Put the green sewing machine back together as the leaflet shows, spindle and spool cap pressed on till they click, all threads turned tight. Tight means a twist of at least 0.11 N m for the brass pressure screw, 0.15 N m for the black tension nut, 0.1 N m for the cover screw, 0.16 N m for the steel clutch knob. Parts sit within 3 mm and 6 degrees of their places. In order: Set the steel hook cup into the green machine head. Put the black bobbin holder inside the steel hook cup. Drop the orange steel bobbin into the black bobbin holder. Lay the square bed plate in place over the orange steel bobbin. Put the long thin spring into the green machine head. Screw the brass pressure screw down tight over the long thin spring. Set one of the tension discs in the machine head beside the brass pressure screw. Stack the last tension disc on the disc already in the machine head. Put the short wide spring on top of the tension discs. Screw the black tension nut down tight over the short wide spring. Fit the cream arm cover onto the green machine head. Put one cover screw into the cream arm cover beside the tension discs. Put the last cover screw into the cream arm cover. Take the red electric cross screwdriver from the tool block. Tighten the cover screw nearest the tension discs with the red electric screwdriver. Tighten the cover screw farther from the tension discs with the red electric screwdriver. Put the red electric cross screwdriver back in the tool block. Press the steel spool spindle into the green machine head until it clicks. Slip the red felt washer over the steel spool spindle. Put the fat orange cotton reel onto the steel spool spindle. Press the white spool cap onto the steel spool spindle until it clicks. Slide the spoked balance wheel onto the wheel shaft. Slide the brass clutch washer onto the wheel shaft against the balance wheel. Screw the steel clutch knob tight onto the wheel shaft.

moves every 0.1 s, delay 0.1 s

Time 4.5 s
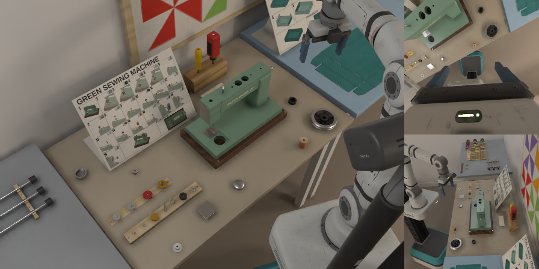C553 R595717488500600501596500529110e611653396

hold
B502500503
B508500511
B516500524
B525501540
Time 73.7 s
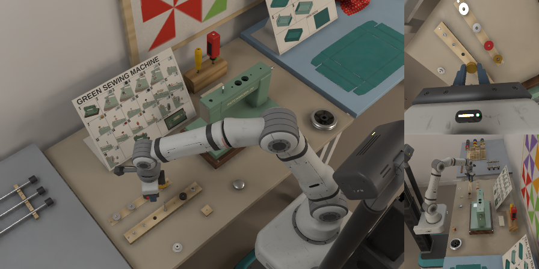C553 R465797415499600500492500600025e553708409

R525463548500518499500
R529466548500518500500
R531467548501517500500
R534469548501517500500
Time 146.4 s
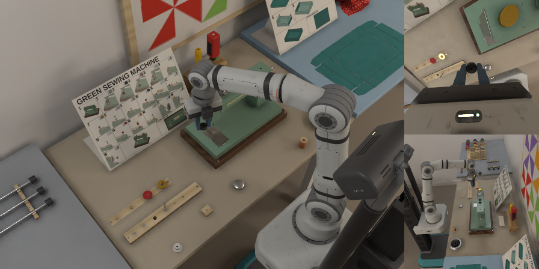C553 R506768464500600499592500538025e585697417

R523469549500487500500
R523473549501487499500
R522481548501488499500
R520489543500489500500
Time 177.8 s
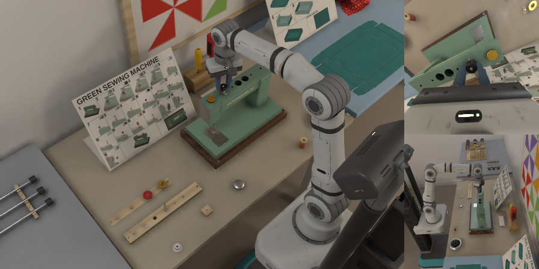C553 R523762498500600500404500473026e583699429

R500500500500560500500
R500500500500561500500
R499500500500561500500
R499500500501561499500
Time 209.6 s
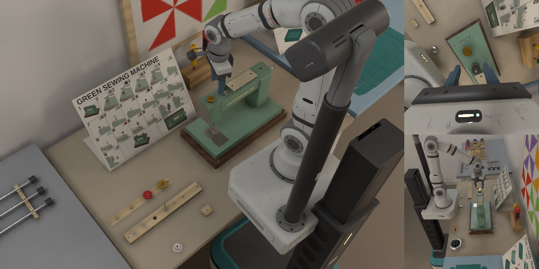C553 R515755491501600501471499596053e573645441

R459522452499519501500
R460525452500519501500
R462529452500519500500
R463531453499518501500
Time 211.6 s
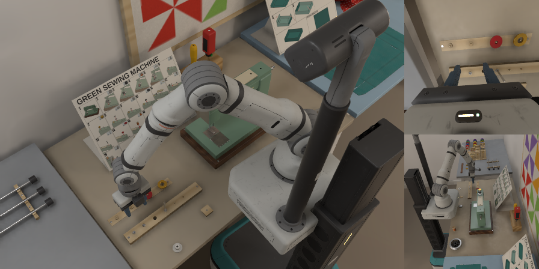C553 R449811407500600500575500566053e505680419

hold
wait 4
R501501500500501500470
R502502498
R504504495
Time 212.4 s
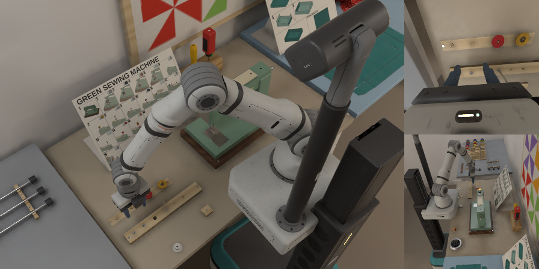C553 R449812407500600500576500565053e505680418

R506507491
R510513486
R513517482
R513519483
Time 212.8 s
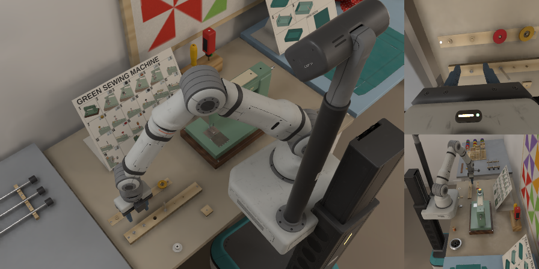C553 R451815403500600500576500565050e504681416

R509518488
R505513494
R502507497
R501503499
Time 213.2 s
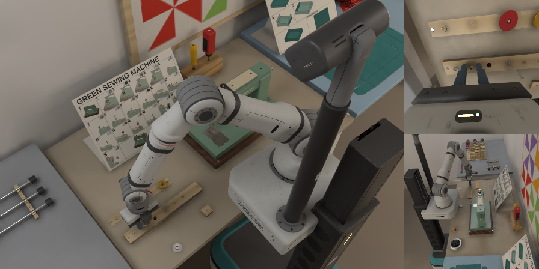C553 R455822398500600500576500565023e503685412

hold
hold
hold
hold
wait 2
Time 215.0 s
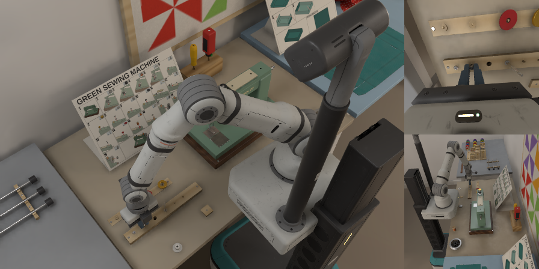C553 R455819398500600500576500565010e504683412

R517471519
R527465531
R535463540
R538465544
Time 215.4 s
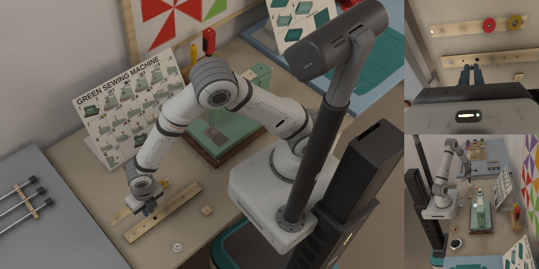C553 R461807405500600499576500565010e513672418

R538468546
R539470547
R540471548
R540471548
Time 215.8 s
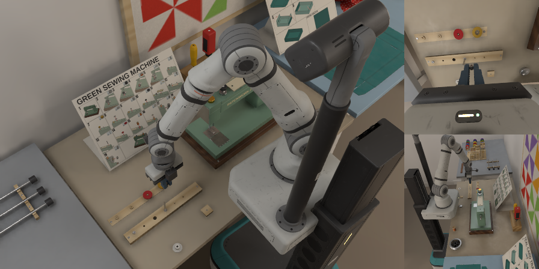C553 R477794423500600499576501565010e529659429

R539471548
R539472549
R539472549
R539471549
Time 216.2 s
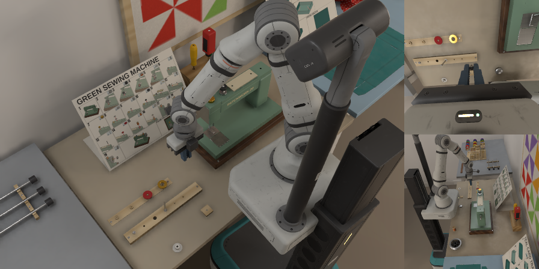C553 R493782443500600499576501565010e548649438

R539470548
R539470548
R538471549
R538472549
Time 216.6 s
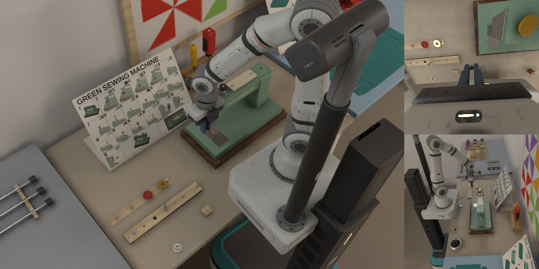C553 R508771462499600499576501565010e569645439

R538472550
R538474551
R535478553
R530484553
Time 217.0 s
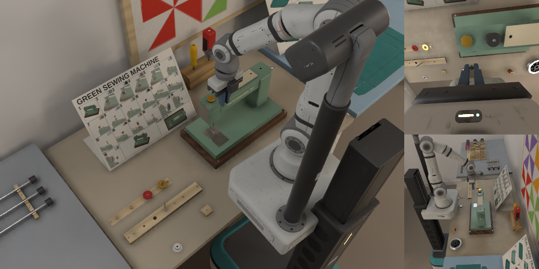C553 R524760482500600500576501565010e580644435

R521494548500500499500
R511504540
R501511528
R495513518
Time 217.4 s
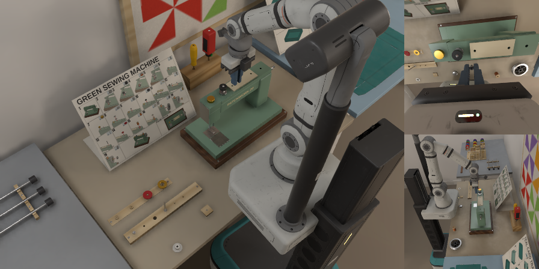C553 R533756501500600499576501565010e577644439

R493511509
R495508505
R497504502
hold
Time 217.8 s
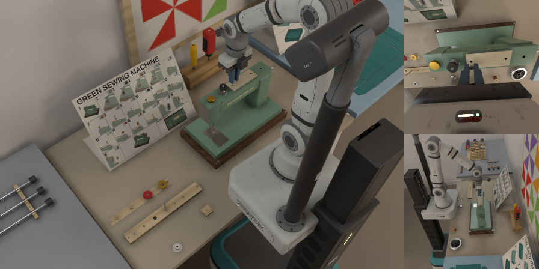C553 R531761506501600500576500565010e573645446

hold
hold
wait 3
R500501500
R499503500
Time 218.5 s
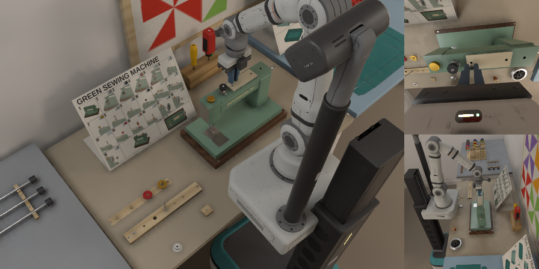C553 R531761506500600500576500565010e572645446

R499504500
R500505500
R500506500
R500506500
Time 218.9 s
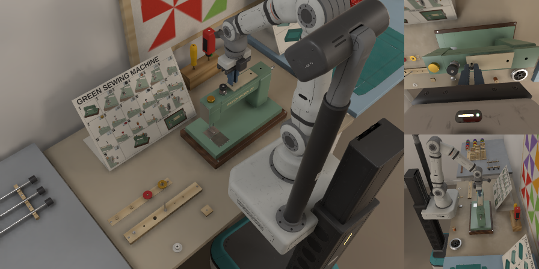C553 R531763506500600500576500565010e572645447

R500505500
R500504500
R500504500
R500504500
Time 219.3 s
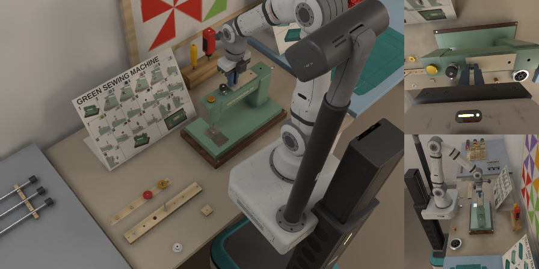C553 R531765506500600500576500565010e571646448

R500504500
R501504500
hold
R501502500
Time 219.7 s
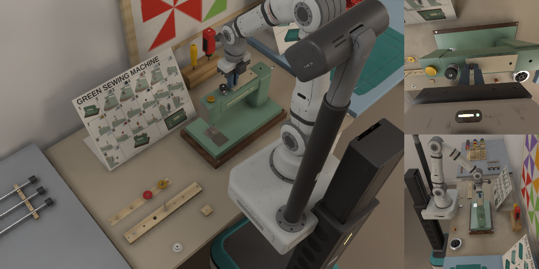C553 R531766506500600500576500565010e570646449

R500500500
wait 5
R501500500500500500510
hold
hold
hold
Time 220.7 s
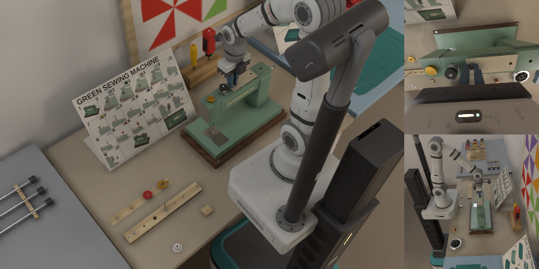C553 R531766506500600500576500565014e570646449

hold
hold
R500494500500500500503
R500488500
R500489499
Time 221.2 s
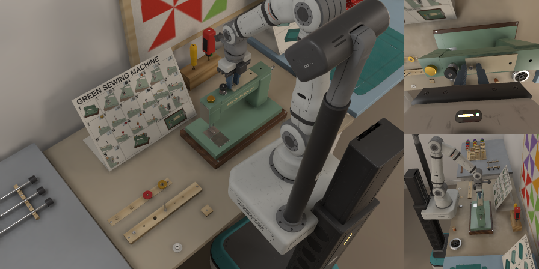C553 R531766506500600500576500565023e570646449

R502493498
R509495491
R516494482
R515496471
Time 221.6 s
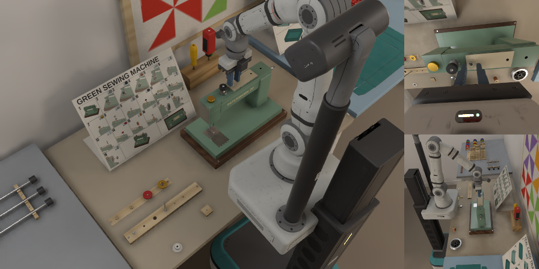C553 R532762505500600500576500565023e573645445

R507501464
R492508458
R478513454
R466516453
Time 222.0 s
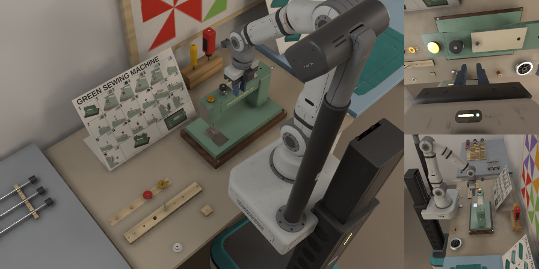C553 R535763491500600500576500565023e580644436

R458518456
R452520459
R450521460
R449522461500500501500
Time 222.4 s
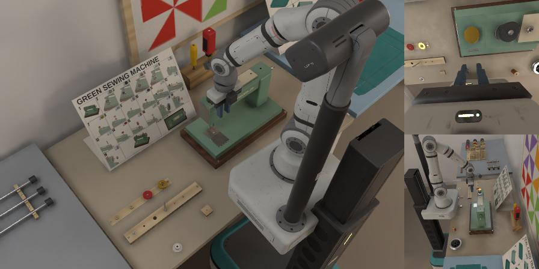C553 R519770473501600500576499565023e574644439

R449522462
R448522462
R447523462
R448523461
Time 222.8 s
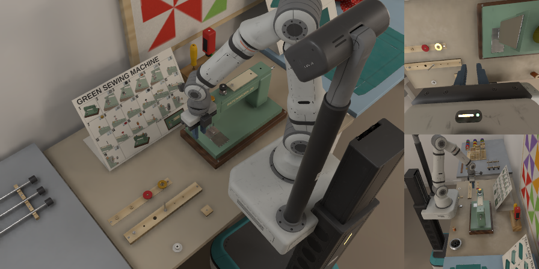C553 R499778457501600501576499565023e555648442

R449524461
R452525459
R453525458
R455526456
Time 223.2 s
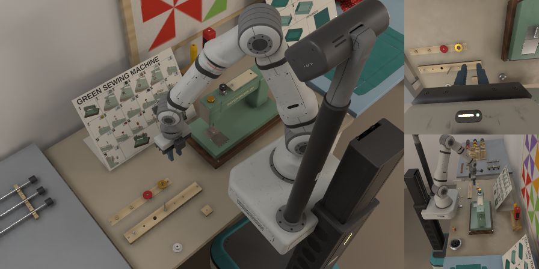C553 R479788441501600501576499565023e534655437

R457527455
R460528453
R461528451
R461528451
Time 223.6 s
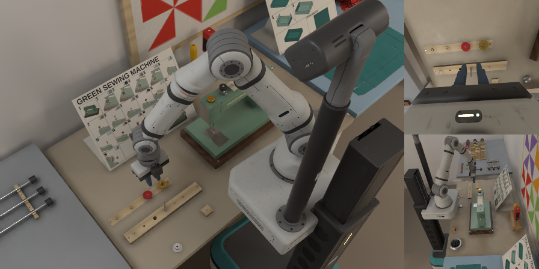C553 R462799423500600500576499565023e518666428

R461527454
R465522463
R471517473
R480511484
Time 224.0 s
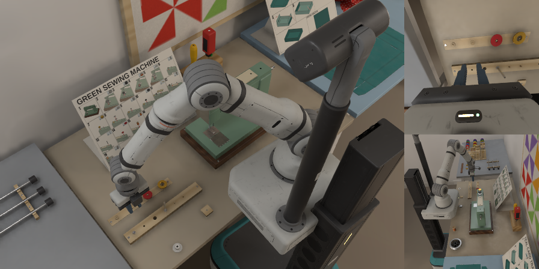C553 R447809405501600500576499565023e506679418

R488507491
R494502497
hold
hold
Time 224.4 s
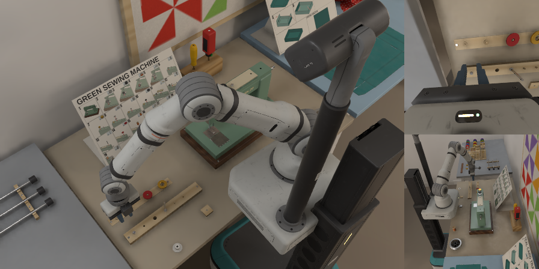C553 R441812400500600500576500565023e502685415

hold
R500500500
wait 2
R503504496
R507508491
R512514484
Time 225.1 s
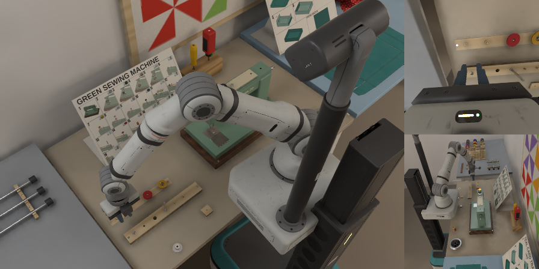C553 R441812400500600500576500565023e502685415

R514517481
R513519483
R510519487
R505514493
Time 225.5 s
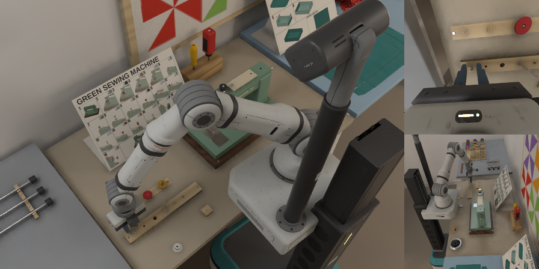C553 R446819393500600500576500565023e501687410

R502507497
R500502500
R500501500
hold
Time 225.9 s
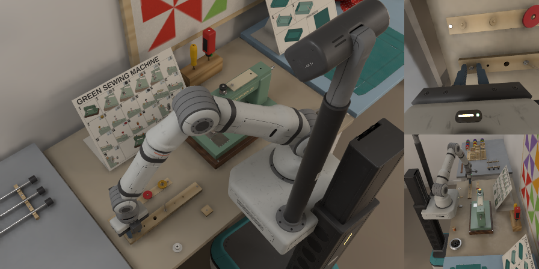C553 R448823391500600500576500565023e500690408

hold
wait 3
R500500500500499500477
hold
hold
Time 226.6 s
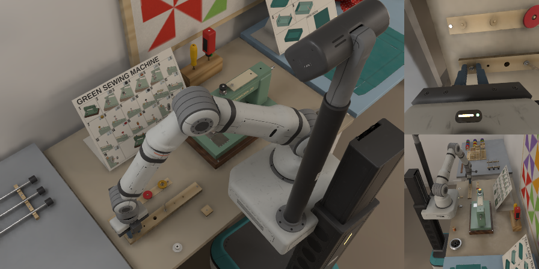C553 R448823391500600500575500566016e500690408

hold
hold
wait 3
R500490500
R501480501
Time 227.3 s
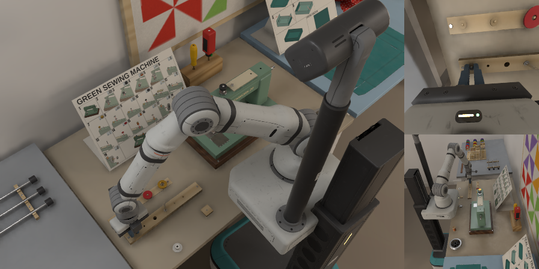C553 R448823391500600500575500566010e500690408

R503475503
R507476508
R516473521
R526468533
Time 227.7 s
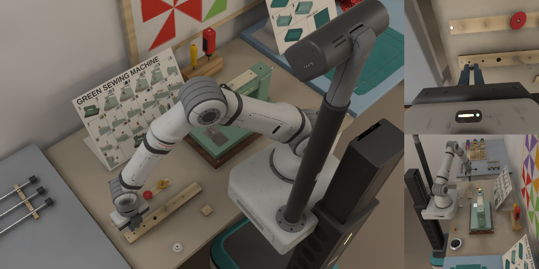C553 R449813393500600500575500566010e504683410

R535466542
R539469545
R542472546
R544473547
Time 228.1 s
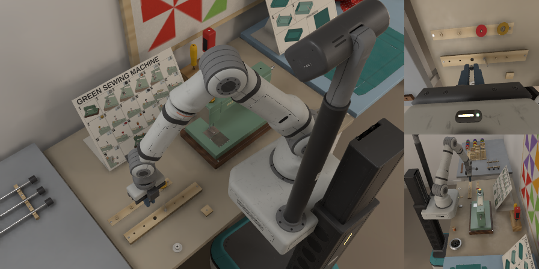C553 R463800410499600499575501566010e516669420

R545473546
R545474546
R546474546
R546474546
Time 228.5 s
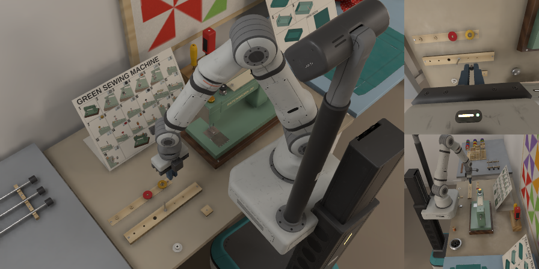C553 R482790429499600499575501566010e532656431

R546474545
R545475546
R545475547
R544474548
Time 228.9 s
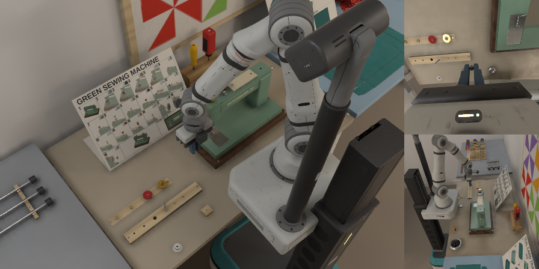C553 R500780447499600499575501566010e553648438

R543474548
R541475549
R539476552
R537477554
